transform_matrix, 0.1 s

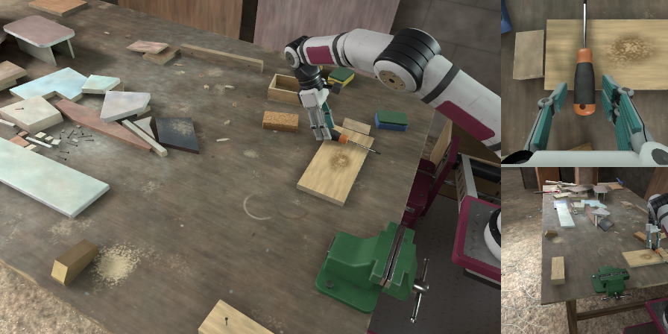R 140 -530 46, 0 47 -88, 100 0 0, 54. Camera 1053 -331 747, -65 -32 -69, -47 88 4
matrix: 0.006 1.000 0.000 0.140 0.883 -0.005 0.469 -0.530 0.469 -0.003 -0.883 0.046; gripper: 0.054

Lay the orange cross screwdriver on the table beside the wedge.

matrix: 0.005 1.000 0.000 0.140 0.885 -0.005 0.466 -0.530 0.466 -0.002 -0.885 0.040
